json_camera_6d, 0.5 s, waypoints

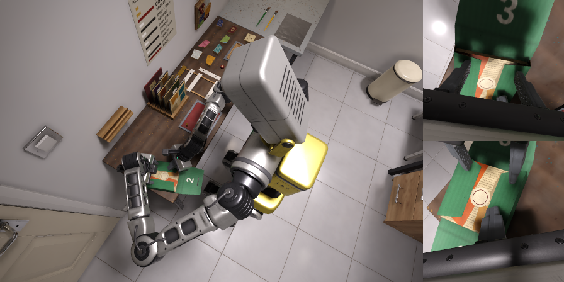R -185 119 961, -56 51 66, -41 -86 31, 0. L -259 141 945, 9 33 94, 14 -94 31, 76. Base. Camera 981, 7 -37 -93
{"right": {"position": [-0.185, 0.119, 0.961], "rotation": [-0.720, 0.094, -0.687, -0.409, -0.857, 0.312], "gripper": 0.000}, "left": {"position": [-0.259, 0.141, 0.945], "rotation": [-0.986, -0.106, 0.126, 0.141, -0.939, 0.314], "gripper": 0.076}, "base": [0.000, 0.000, 0.000]}

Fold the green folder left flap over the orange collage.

{"right": {"position": [-0.185, 0.116, 0.962], "rotation": [-0.728, 0.092, -0.680, -0.402, -0.860, 0.314], "gripper": 0.000}, "left": {"position": [-0.260, 0.143, 0.946], "rotation": [-0.985, -0.117, 0.125, 0.151, -0.940, 0.306], "gripper": 0.076}, "base": [0.000, 0.000, 0.000]}
